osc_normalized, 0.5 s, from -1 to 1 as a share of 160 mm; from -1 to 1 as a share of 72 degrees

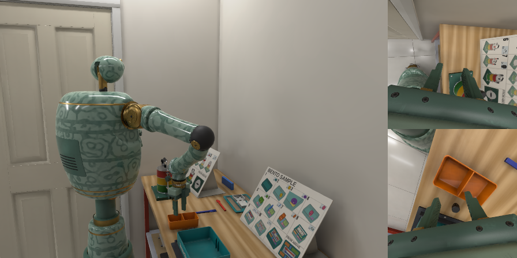R 151 -351 944, 1 -1 -100, 100 3 1, 50. L 426 225 1118, 39 -1 -92, 61 -75 27, 39. Base. Camera -785 -1116 1539, 80 58 -17, 59 -81 0

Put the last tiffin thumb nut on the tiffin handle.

[-0.029, -0.285, -0.090, 0.002, -0.002, -0.124, 0.09, 0.000, 0.000, 0.000, 0.000, 0.000, 0.000, 0.28, 0.000, 0.000, 0.000]
